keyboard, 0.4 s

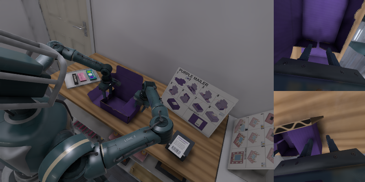R 91 724 619, -14 98 10, 83 17 -52, 45. L -130 740 737, 0 100 0, -57 0 -82, 49. Base. Camera 821, 7 68 73, 99 -10 0

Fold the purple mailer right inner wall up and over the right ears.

R> a28 f6 w18 k1 l2 z5 L> z2
